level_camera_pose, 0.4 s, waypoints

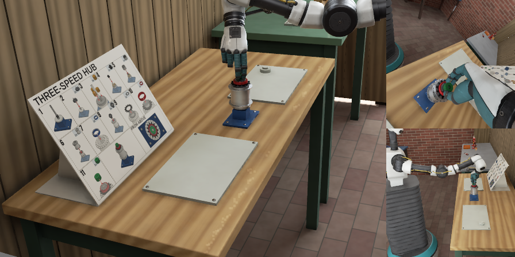R 107 580 1511, 0 100 0, -7 0 -100, 20, tips 15 29 125, 24 64 125, 7 65 125, -10 43 58, -21 41 52. Base. Camera 735, -3 45 89, 100 6 0
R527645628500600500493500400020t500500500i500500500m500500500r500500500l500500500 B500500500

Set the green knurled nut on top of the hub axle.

R526646627500600500478500402006t500502500i500499500m500499500
